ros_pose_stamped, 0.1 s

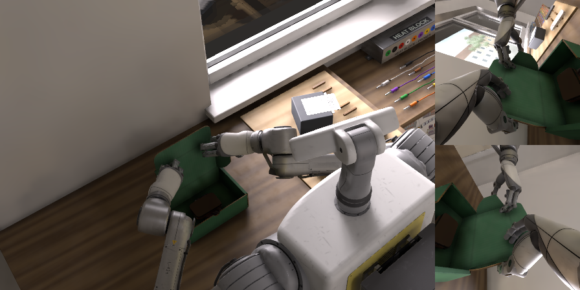R 629 -80 961, 70 4 -71, 36 84 40, 54, tips 13 16 134, 26 86 135, 7 86 135, -11 44 72. L 640 101 961, 69 -14 -71, -24 88 -41, 58, tips 12 -12 134, 25 -86 135, 7 -86 135, -11 -44 71. Base. Camera -392 584 2383, 55 -36 -75, -62 -78 -8
right_pose: {position: {x: 0.6291, y: -0.0795, z: 0.9606}, orientation: {x: 0.253, y: 0.889, z: 0.125, w: 0.360}}
right_gripper: {position: 0.0543}
right_thumb: {thumb_x: 0.0128, thumb_y: 0.0155, thumb_z: 0.1341}
right_index: {index_x: 0.0256, index_y: 0.0864, index_z: 0.1353}
right_middle: {middle_x: 0.0070, middle_y: 0.0856, middle_z: 0.1354}
right_ring: {ring_x: -0.0109, ring_y: 0.0435, ring_z: 0.0717}
left_pose: {position: {x: 0.6399, y: 0.1011, z: 0.9614}, orientation: {x: -0.192, y: 0.905, z: -0.151, w: 0.349}}
left_gripper: {position: 0.0577}
left_thumb: {thumb_x: 0.0122, thumb_y: -0.0118, thumb_z: 0.1339}
left_index: {index_x: 0.0252, index_y: -0.0855, index_z: 0.1352}
left_middle: {middle_x: 0.0069, middle_y: -0.0858, middle_z: 0.1352}
left_ring: {ring_x: -0.0111, ring_y: -0.0439, ring_z: 0.0713}
base: {forward: 0.0000, left: 0.0000, turn_left: 0.000}

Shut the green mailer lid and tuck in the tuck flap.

right_pose: {position: {x: 0.6300, y: -0.0787, z: 0.9599}, orientation: {x: 0.254, y: 0.889, z: 0.125, w: 0.361}}
right_gripper: {position: 0.0528}
right_thumb: {thumb_x: 0.0128, thumb_y: 0.0173, thumb_z: 0.1340}
right_index: {index_x: 0.0257, index_y: 0.0869, index_z: 0.1352}
right_middle: {middle_x: 0.0067, middle_y: 0.0858, middle_z: 0.1355}
right_ring: {ring_x: -0.0109, ring_y: 0.0435, ring_z: 0.0719}
left_pose: {position: {x: 0.6410, y: 0.1013, z: 0.9596}, orientation: {x: -0.196, y: 0.904, z: -0.150, w: 0.348}}
left_gripper: {position: 0.0547}
left_thumb: {thumb_x: 0.0132, thumb_y: -0.0158, thumb_z: 0.1339}
left_index: {index_x: 0.0251, index_y: -0.0857, index_z: 0.1352}
left_middle: {middle_x: 0.0066, middle_y: -0.0867, middle_z: 0.1355}
left_ring: {ring_x: -0.0110, ring_y: -0.0439, ring_z: 0.0714}
